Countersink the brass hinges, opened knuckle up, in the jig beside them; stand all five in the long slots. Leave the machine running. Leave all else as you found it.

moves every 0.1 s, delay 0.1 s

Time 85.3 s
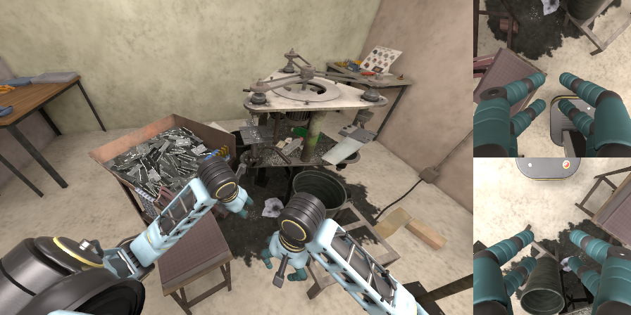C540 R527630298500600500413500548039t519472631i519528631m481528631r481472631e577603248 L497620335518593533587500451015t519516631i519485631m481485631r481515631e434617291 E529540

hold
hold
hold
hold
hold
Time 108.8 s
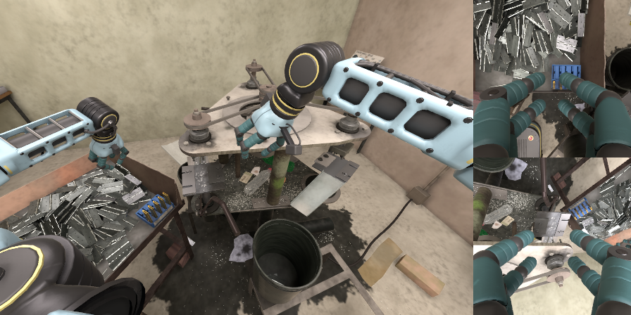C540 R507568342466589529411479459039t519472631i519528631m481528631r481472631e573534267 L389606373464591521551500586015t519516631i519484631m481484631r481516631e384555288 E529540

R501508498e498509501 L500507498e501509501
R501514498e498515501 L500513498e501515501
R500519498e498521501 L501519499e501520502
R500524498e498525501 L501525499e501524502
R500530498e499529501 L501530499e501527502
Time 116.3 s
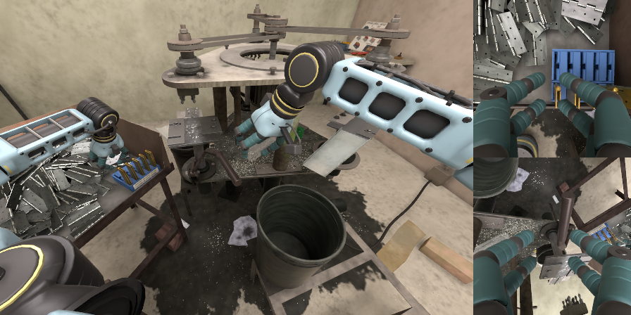C540 R507568342466589529411479459039t519472631i519528631m481528631r481472631e573534267 L389606373464591521551500586015t519516631i519484631m481484631r481516631e384555289 E529540

L502504507
L502503505
hold
hold
hold
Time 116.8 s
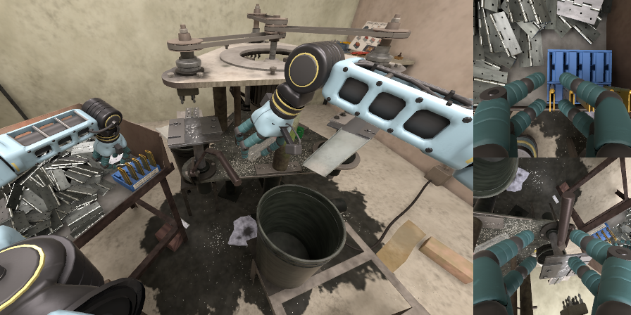C540 R507568342466589529411479459039t519472631i519528631m481528631r481472631e573534267 L389608375464591521551500586015t519516631i519484631m481484631r481516631e385555290 E529540

hold
hold
L503500497499501497500
L506502496496501492500t500495499i500507498m500507498r500493498
L509504493493500487500t500499500i500500501m500500501r500499500
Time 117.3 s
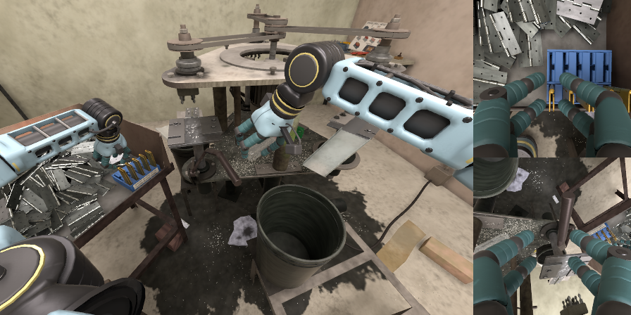C540 R507568342466589529411479459039t519472631i519528631m481528631r481472631e573534267 L389608375464591521552500586015t519516631i519484631m481484631r481516631e385555290 E529540

L511505492490500483500t500494498i500509497m500509497r500491497
L513506491489500481500t500501501i500499501m500499501r500502501
L513508492489500481500i500498501r500502501
L510511494492500486500
L506514496495500491500t500501500
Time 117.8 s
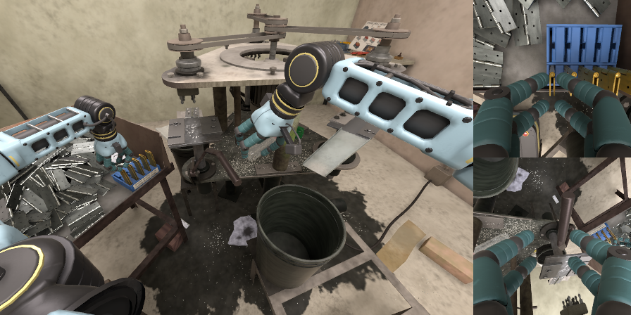C540 R507568342466589529411479459039t519472631i519528631m481528631r481472631e573534267 L394610372484598510552500586009t519513631i519488630m481488630r481512630e385555292 E529540

L503516497
L502516498m500499500
L501513498
L500509499
L500505499
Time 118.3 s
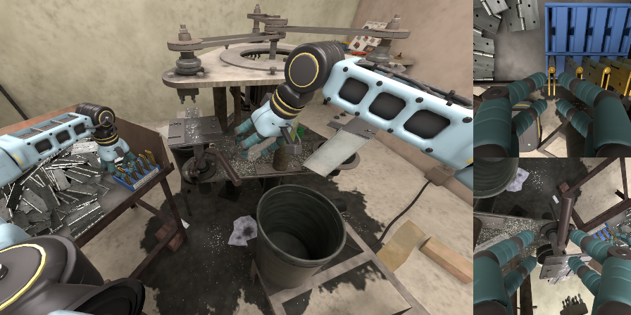C540 R507568342466589529411479459039t519472631i519528631m481528631r481472631e573534267 L396617371492600505552500586012t519514631i519486631m481486631r481513631e386555293 E529540

hold
hold
Lt500495500i500505500m500505500r500496500
hold
Lt500495500i500505500r500496500
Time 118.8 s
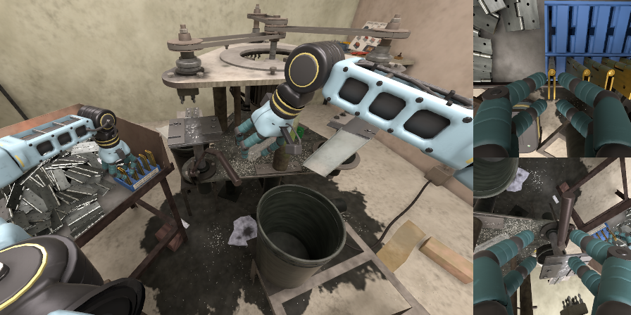C540 R507568342466589529411479459039t519472631i519528631m481528631r481472631e573534267 L395618372492600505552500586007t519512631i519488631m481488631r481512631e386555293 E529540

Lt500500499i500501500m500505500r500496500
Lt500501499m500505500r500496500
Lt500501500m500505500r500496500
Lt500497499i500507497m500504498r500496498
Lt500488495i500519491m500515491r500484491
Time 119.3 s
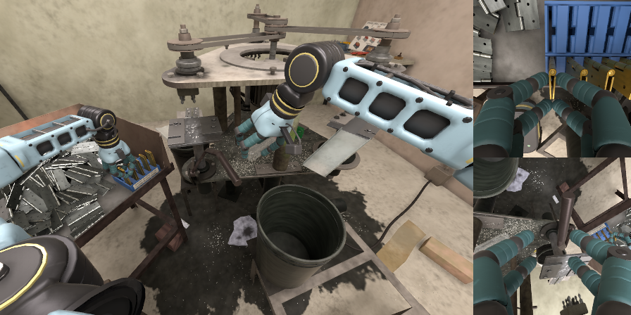C540 R507568342466589529411479459039t519472631i519528631m481528631r481472631e573534267 L395618372492600505552500586006t519511631i519489632m481493631r481508631e386555293 E529540

Lt500482490i500528483m500525483r500474483
Lt500480489i500529481m500527481r500473481
Lt500481490r500473482
hold
Lm500526482
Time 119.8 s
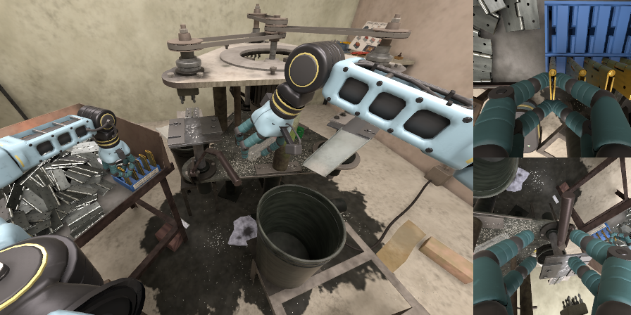C540 R507568342466589529411479459039t519472631i519528631m481528631r481472631e573534267 L395618371492600505552500586000t519509630i519492630m481496630r481505630e386555293 E529540

L500495499
L500490498
L500483498
L501477498
L501474499
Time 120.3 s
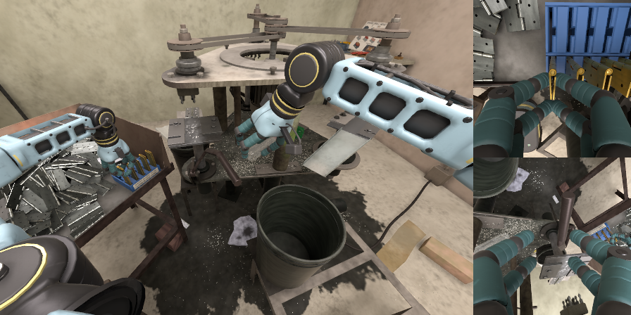C540 R507568342466589529411479459039t519472631i519528631m481528631r481472631e573534267 L395616371492600505552500586000t519509630i519492630m481495630r481505630e386555293 E529540

L501475499
L500482499
hold
hold
hold
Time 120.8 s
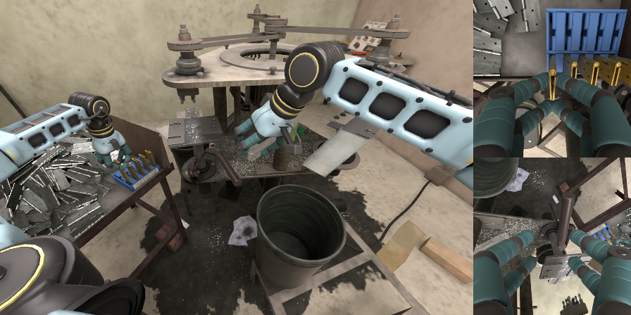C540 R507568342466589529411479459039t519472631i519528631m481528631r481472631e573534267 L395608371492600505552500586000t519509630i519492630m481495630r481505630e386554293 E529540

hold
L502487498
L503474498
L506453497501500500500
L511438495503499499500
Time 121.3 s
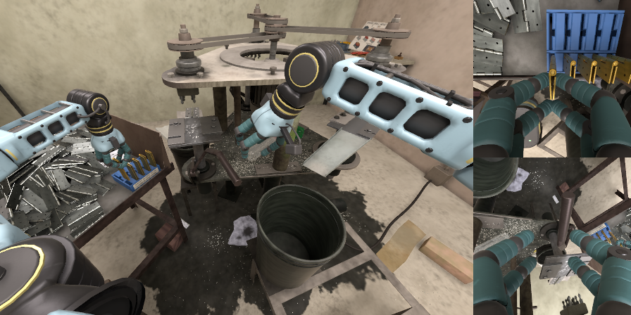C540 R507568342466589529411479459039t519472631i519528631m481528631r481472631e573534267 L396604371492600505552500586000t519509630i519492630m481495630r481505630e386554293 E529540

L522432492509495498500
L534434490515491497500e496501493
L548447487522487496500e493503486
L559460486527484496500e492505483
L570473484531482495500e492505484
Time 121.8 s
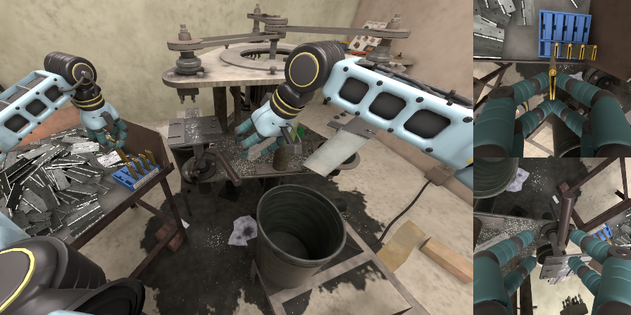C540 R507568342466589529411479459039t519472631i519528631m481528631r481472631e573534267 L407580369494597522543483589000t519509630i519492630m481496630r481505630e384554289 E529540

L577480483533480494500
L582486485535480492500
L582491490536480492500
L578501503537480492500
L572512517538479492500
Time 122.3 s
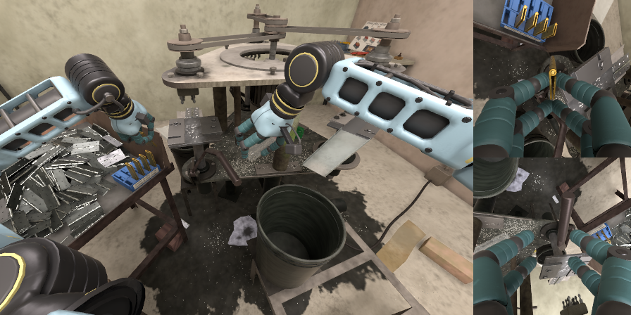C540 R507568342466589529411479459039t519472631i519528631m481528631r481472631e573534267 L436573365488579561517441579000t519509630i519492630m481496630r481505630e385554291 E529540

L567520529538480492500
L561526534537481492500
L549529531531485493500
L534532526524489495500e538515540
L518532517515493497500e526510524
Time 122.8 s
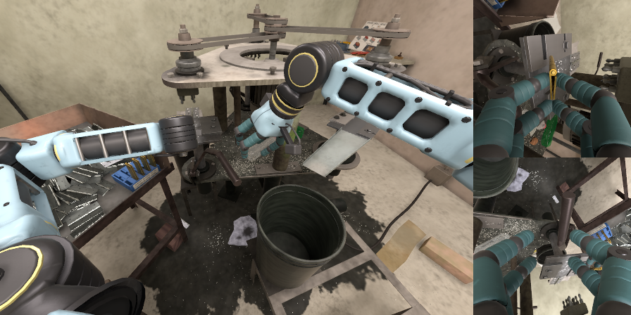C540 R507568342466589529411479459039t519472631i519528631m481528631r481472631e573534267 L459581377475545585493411545000t519509630i519492630m481496630r481505630e400557313 E529540

L507531510e516501514
L502528504e508494508
Re499500500 L500524501e506490505
L499519499e504491505
L498514499500500500500e503493503
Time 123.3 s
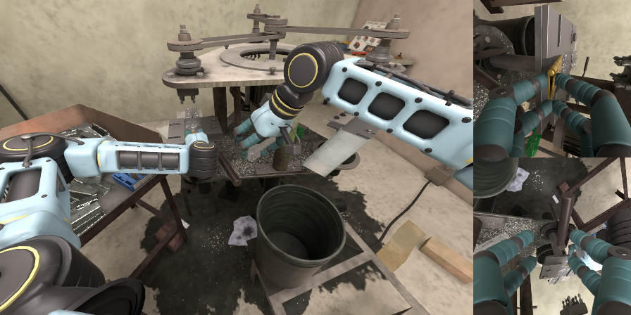C540 R507569342466589529411479459039t519472631i519528631m481528631r481472631e573534267 L462591381471537588489407535000t519508629i519492631m481495630r481505630e405557317 E529540

L498508499t500484492i500530481e501495502
L499504499t500488495i500524487m500521488r500480488e500497501
Lt500496498i500509496m500507496r500493496e500499501
Lt500501500i500499500m500499500r500501500
Lt500503500i500497499m500497500r500503500
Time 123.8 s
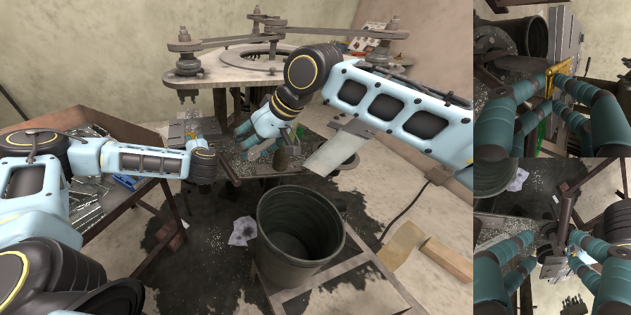C540 R507569342466589529411479459039t519472631i519528631m481528631r481472631e573534267 L462596381471537589489407535002t518508629i519490632m481495630r481506630e405556317 E529540

L500500499t500505500i500496499m500495500r500504500
Lt500509501i500492499m500490500r500509500
Lt500511502i500494500m500491501r500508501
Lt500505502m500493501r500507501
Lt500500501i500499500
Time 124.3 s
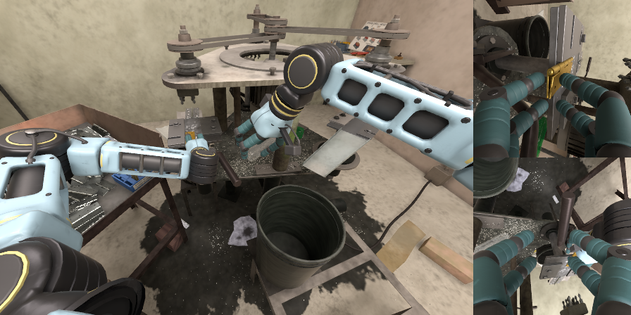C540 R507569342466589529411479459039t519472631i519528631m481528631r481472631e573534267 L462596381471537588489407535019t518517630i519483631m481486630r481514630e405556317 E529540

Lt500498500m500498500
hold
hold
L501499495m500499500
L501499491
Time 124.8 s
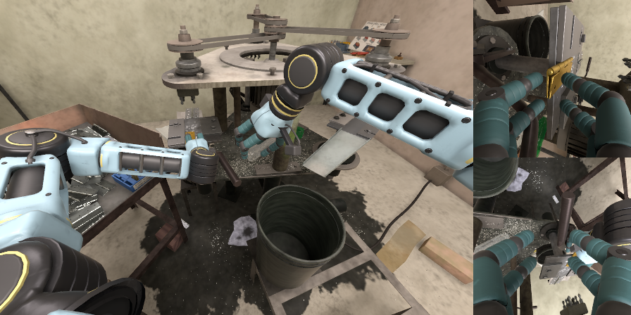C540 R507569342466589529411479459039t519472631i519528631m481528631r481472631e573534267 L462596381471537588489407535020t518518631i519482631m481483631r481517631e405556317 E529540

L501497484
L501493480500501501500
L499488479498504507500
L498483483495508516500
L495482488491514529500
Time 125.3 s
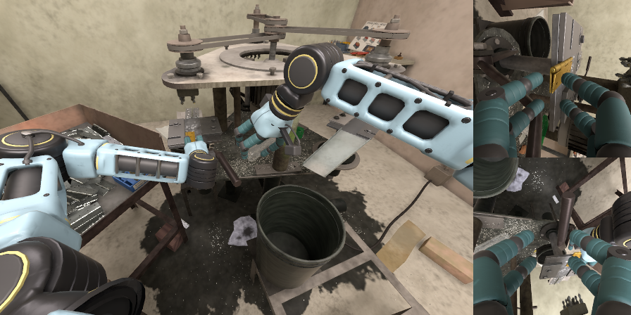C540 R507569342466589529411479459039t519472631i519528631m481528631r481472631e573534267 L462594376472537589491407536020t518518631i519482631m481482631r481517631e404556316 E529540

L494482493488519540500
L494484496487523547500
L494485497486524549500t500496500i500504500m500504500r500497500
L495486500486525550500t500495499i500508498m500508498r500492498
L496487503485526551500t500497500i500504500m500503500r500497500
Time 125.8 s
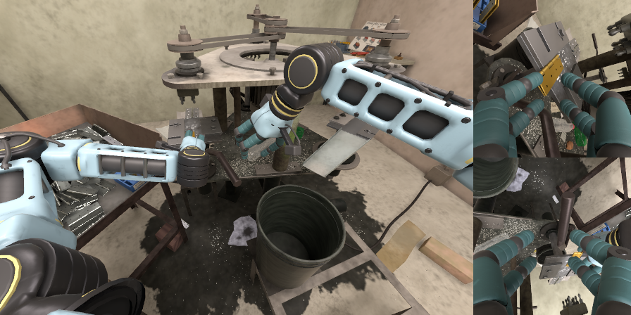C540 R507569342466589529411479459039t519472631i519528631m481528631r481472631e573534267 L460588373475537590545422544018t518517631i519482631m481483631r481517631e399555312 E529540

L499490511485526552500t500494498i500510497m500509497r500490497
L502493517485526551500t500501501i500499501m500499501r500501501
Re498501501 L503496518487522544500t500501501e503493502
L503497515490517535500
L502497509494511522500
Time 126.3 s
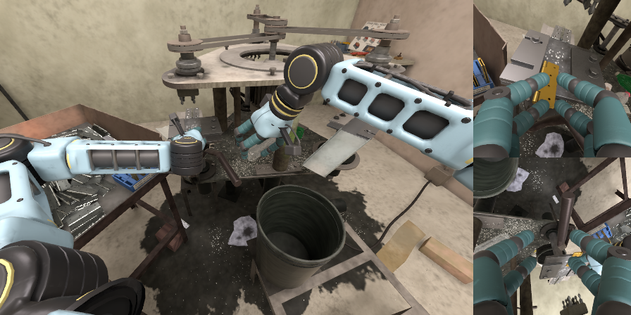C540 R507569342466589529411479459039t519472631i519528631m481528631r481472631e573534267 L460585378480540589595485528010t518513631i519488631m481488630r481512631e397553310 E529540

hold
hold
hold
hold
hold
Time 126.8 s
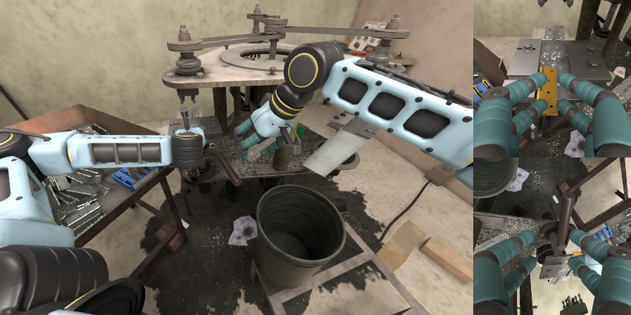C540 R507568342466589529411479459039t519472631i519528631m481528631r481472631e573534267 L460584380481540589598500521011t518514631i519486631m481487631r481513631e398552310 E529540

hold
hold
hold
hold
hold
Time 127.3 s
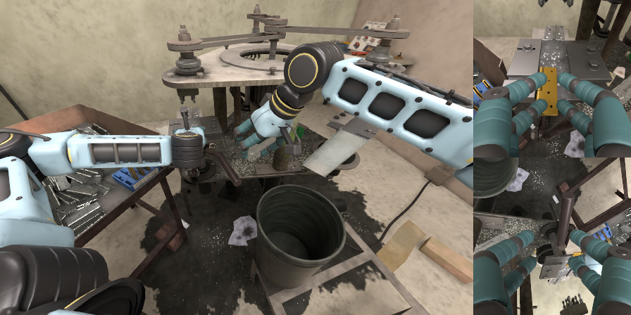C540 R507569342466589529411479459039t519472631i519528631m481528631r481472631e573534267 L460584380481540589598500521011t518514631i519486631m481487631r481513631e398552310 E529540

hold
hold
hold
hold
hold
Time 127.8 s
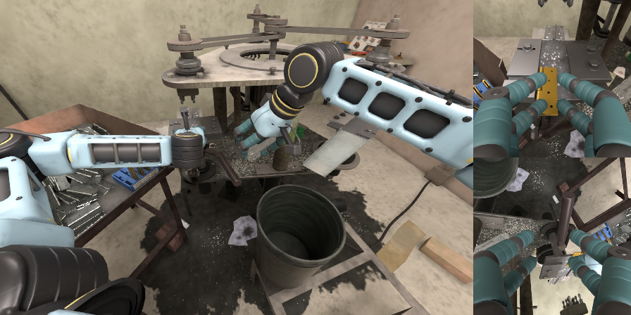C540 R507569342466589529411479459039t519472631i519528631m481528631r481472631e573534267 L460584380481540589598500521011t518514631i519486631m481487631r481513631e397552310 E529540

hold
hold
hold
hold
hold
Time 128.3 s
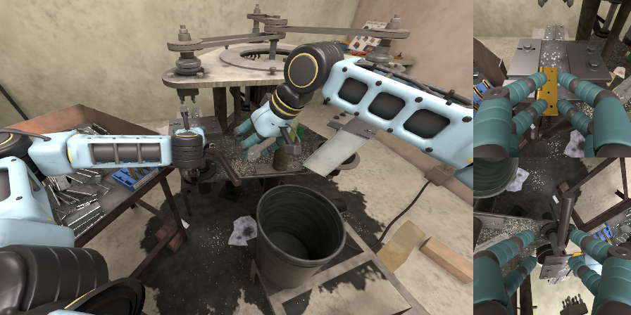C540 R507569342466589529411479459039t519472631i519528631m481528631r481472631e573534267 L460584380481540589598500521011t518514631i519486631m481487631r481513631e397552310 E529540

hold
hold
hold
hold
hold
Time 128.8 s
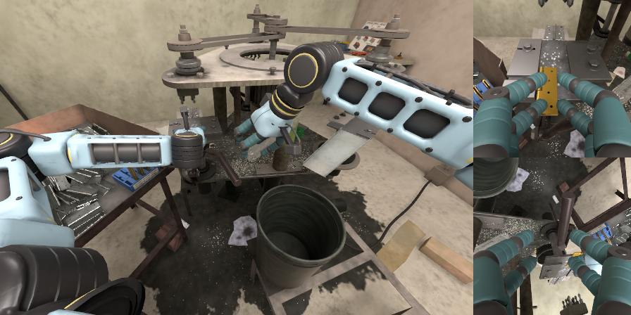C540 R507569342466589529411479459039t519472631i519528631m481528631r481472631e573534267 L460584380481540589598500521011t518514631i519486631m481487631r481513631e397552310 E529540

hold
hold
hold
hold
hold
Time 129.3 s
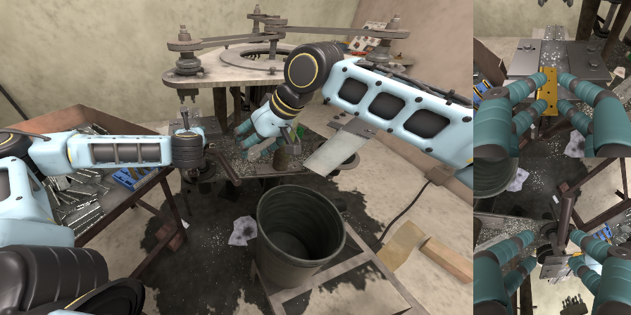C540 R507569342466589529411479459039t519472631i519528631m481528631r481472631e573534267 L460584380481540589598500521011t518514631i519486631m481487631r481513631e397552310 E529540

L503500504
L506500510
L510501519
L514501526
L515501529
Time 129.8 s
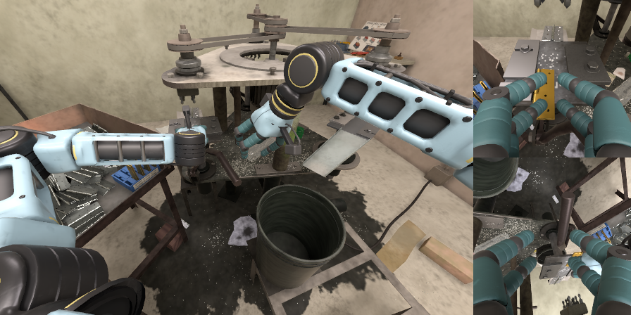C540 R507569342466589529411479459039t519472631i519528631m481528631r481472631e573534267 L461584383480540589598500521011t518514631i519486631m481487631r481513631e399551312 E529540

L516502529
L514504524
L512507517
L508508509
L505507503
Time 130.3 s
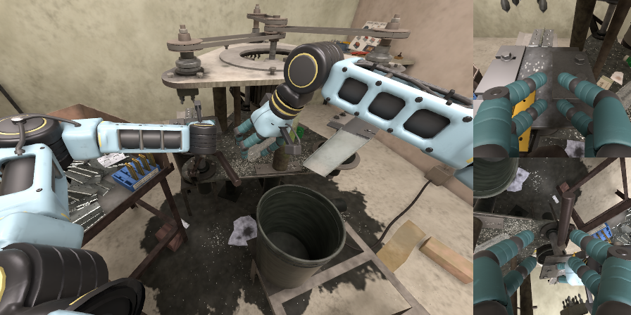C540 R507569342466589529411479459039t519472631i519528631m481528631r481472631e573534267 L467586393480541589598500522011t518514631i519486631m481487631r481513631e407549318 E529540

L502505500
hold
hold
hold
hold
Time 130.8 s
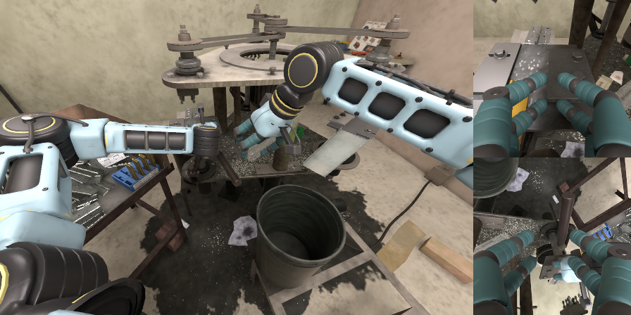C540 R507569342466589529411479459039t519472631i519528631m481528631r481472631e573534267 L468588395481540589598500521011t518514631i519486631m481487631r481513631e408549319 E529540

hold
hold
L501500499
L501502499500499500500
L501504499
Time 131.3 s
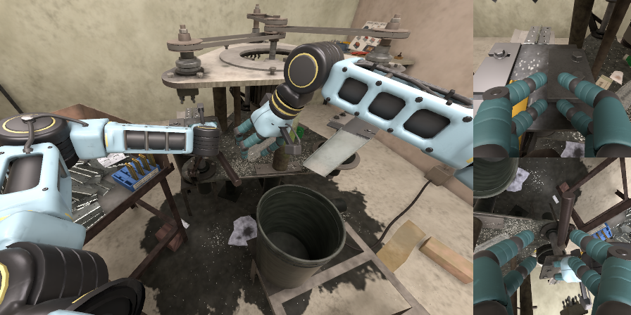C540 R507569342466589529411479459039t519472631i519528631m481528631r481472631e573534267 L468588395481540589598500521011t518514631i519486631m481487631r481513631e409549319 E529540

L500504499
L500503499
L500502498
L500502498
L500503498
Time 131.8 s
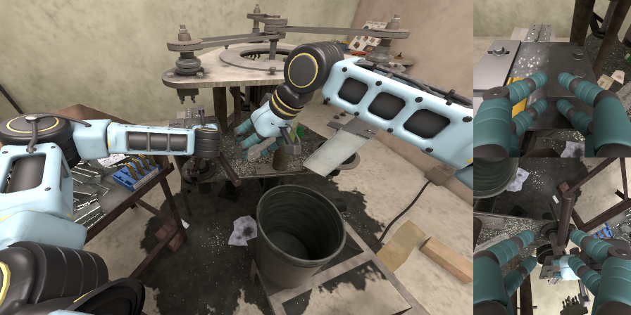C540 R507569342466589529411479459039t519472631i519528631m481528631r481472631e573534267 L468590395480540589598500522011t518514631i519486631m481487631r481513631e409550320 E529540

hold
L500499499m500499500r500501500
hold
hold
hold
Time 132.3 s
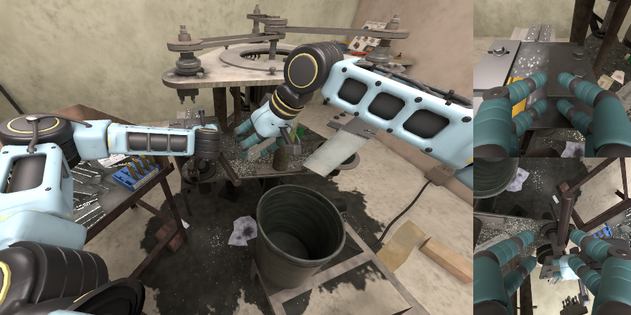C540 R507569342466589529411479459039t519472631i519528631m481528631r481472631e573534267 L468590395480540589598500522011t518514631i519486631m481487631r481514631e409550320 E529540

hold
hold
Lm500499501
L497499498
L494498496m500499501
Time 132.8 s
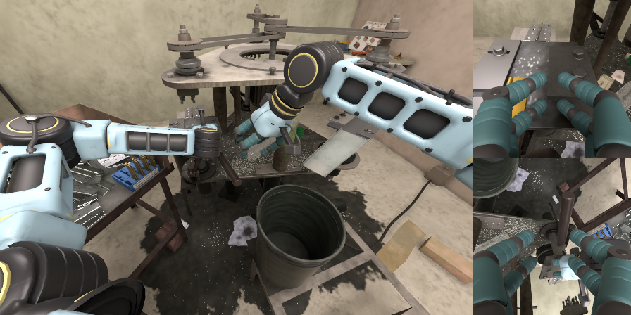C540 R507569342466589529411479459039t519472631i519528631m481528631r481472631e573534267 L468590395480541589598500522011t518514631i519486631m481486631r481514631e409550320 E529540

L490499496
L489499496
L489499496
L490499496
L492499497m500499500
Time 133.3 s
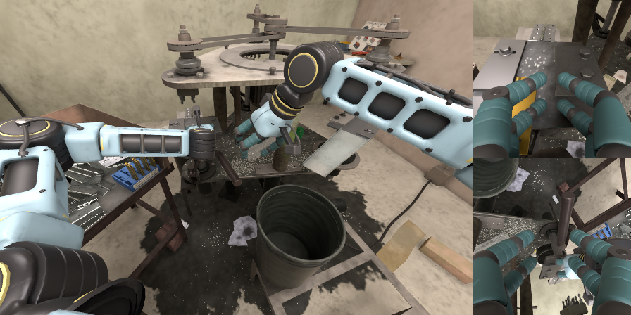C540 R507568342466589529411479459039t519472631i519528631m481528631r481472631e573534267 L465590394480541589598500522011t518514631i519486631m481486632r481514631e406551318 E529540

L494499498500500500500
L496497498
L497494498m500494501
L498490498m500493502
L497487498m500491502
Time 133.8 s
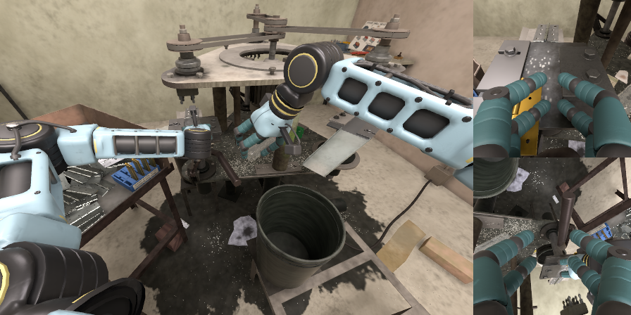C540 R507569342466589529411479459039t519472631i519528631m481528631r481472631e572534267 L462589393480541589598500522011t518514631i519486631m481491629r481514631e404551316 E529540

L495485497m500490503
L492485497m500489503
L488486496m500489503
L485488496m500488503
L483492495m500488503
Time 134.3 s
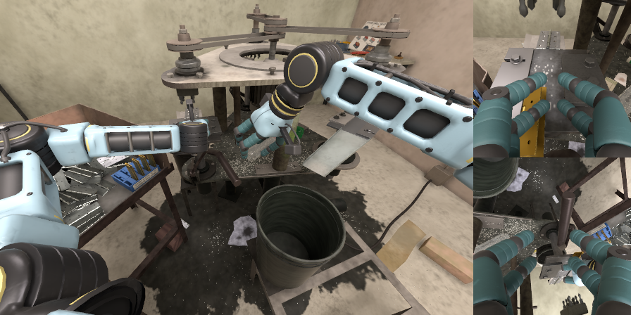C540 R507568342466589529411479459039t519472631i519528631m481528631r481472631e572534267 L460583393480541589598500522011t518514631i519486631m481489630r481514631e400551313 E529540

L481496495m500488503
L481501495
L482506496
L489510497m500498501
L496512497m500505499
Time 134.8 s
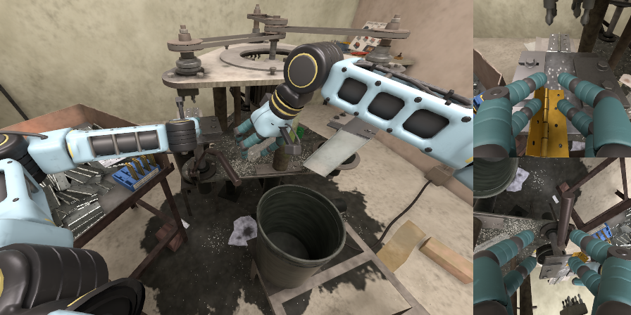C540 R507569342466589529411479459039t519472631i519528631m481528631r481472631e573534267 L453583391480541589598500522011t518514631i519486631m481478633r481514631e395554308 E529540

L503512499m500508499
L507510500
L509508501m500506498
L510506501
L511504501m500503499
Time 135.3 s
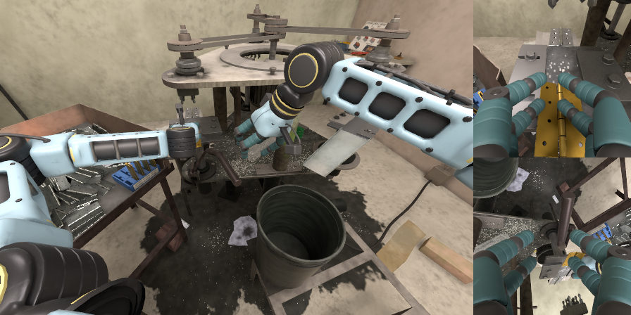C540 R507569342466589529411479459039t519472631i519528631m481528631r481472631e573534267 L454587392480541589598500522011t518514631i519486631m481485631r481514631e397553310 E529540

L512502501m500503499
L513501502m500501500
L513501502m500499500
L512500502
L510499501
